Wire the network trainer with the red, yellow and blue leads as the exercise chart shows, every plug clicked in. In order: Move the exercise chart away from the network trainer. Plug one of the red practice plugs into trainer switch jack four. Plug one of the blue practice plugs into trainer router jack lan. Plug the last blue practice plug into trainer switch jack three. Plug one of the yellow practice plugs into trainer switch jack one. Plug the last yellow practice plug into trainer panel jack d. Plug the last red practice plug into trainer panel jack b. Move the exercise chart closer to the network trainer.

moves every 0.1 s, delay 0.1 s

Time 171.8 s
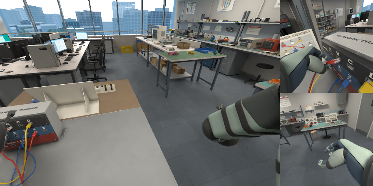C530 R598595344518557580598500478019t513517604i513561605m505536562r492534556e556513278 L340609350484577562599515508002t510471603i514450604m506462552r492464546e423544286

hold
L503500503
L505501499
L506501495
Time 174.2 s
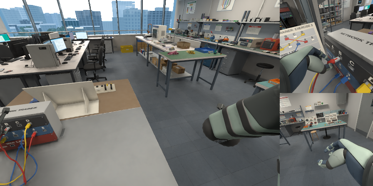C530 R598594343518557580598500478019t513517604i513561605m505536562r492534556e556513276 L341608348488578561599502517003t514471604i514450604m506462552r492464546e423540283

L499498505
L499499505
L500499505
L501499505
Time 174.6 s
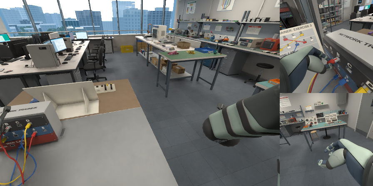C530 R598594343518557580598500478019t513517604i513561605m505536562r492534556e556513277 L340608350488578561599502517003t513471604i514450604m506462552r492464546e422542283

hold
L501500504
hold
hold
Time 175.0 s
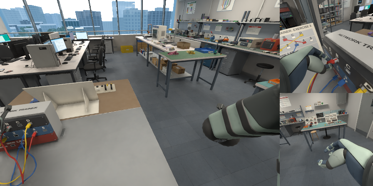C530 R598594343518557580598500478019t513517604i513561605m505536562r492534556e556513277 L340608351488578561599502517003t513471604i514450604m506462552r492464546e421543284

hold
L502500501508500502500t503486495i501514495
L502501500515499503500t503488496i501512496
L502502500518498504500t503490497i501510497
